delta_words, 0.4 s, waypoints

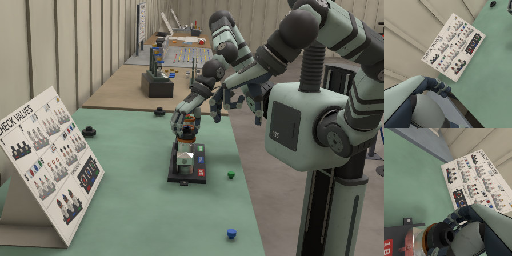R 9 404 1286, 0 100 0, -79 0 -61, 45, tips 13 10 105, 18 67 105, 4 69 105, -10 64 102. L 102 232 849, 1 100 0, 98 -1 -18, 66, tips 13 0 105, 20 -79 106, 5 -78 106, -8 -34 55. Base. Camera 547, 2 29 96, 100 -5 0

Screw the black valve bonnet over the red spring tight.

R left 3 down 2 near 1 cw 49 tipleft 1 close 14t500512499i499494499m500497500r500499500 L left 1 tipaway 0 close 1t500500500i500500500m500500500r500500500 B500500500
